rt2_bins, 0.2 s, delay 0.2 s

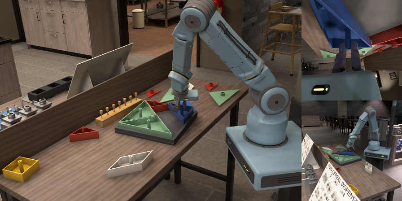R 334 -285 875, -8 -41 -91, 98 -20 0, 12. Base. Camera 615 1082 1530, -10 -91 -41, -99 13 -4

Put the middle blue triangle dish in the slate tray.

0 127 128 125 128 128 128 255 128 128 128
